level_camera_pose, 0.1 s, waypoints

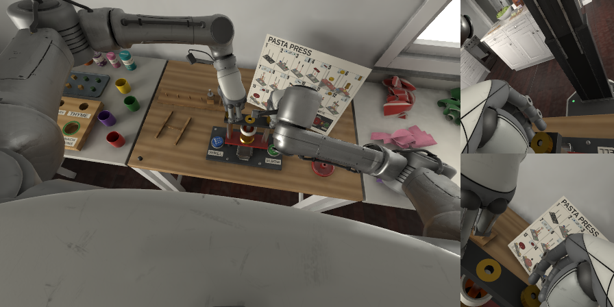R 137 532 363, 0 100 0, 9 0 100, 21, tips 15 27 134, 25 74 135, 6 55 126, -11 46 61. L -3 534 385, 0 100 0, -42 0 91, 26, tips 15 -29 134, 26 -75 135, 5 -68 134, -11 -45 61. Base. Head 9 66. Camera 1581, 0 91 41, 100 0 0
R534633341500600500509500600021t500500500i500500500m500500500r500500500 L499633346500600500458500591026t500500500i500500500m500500500r500500500 B500500500 E500500

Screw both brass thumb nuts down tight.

R534633341500600500508500600040t499497499i500503500m502531510r500499506 L499634346500600500457500590040t499506501i500496500m502489500r500501506
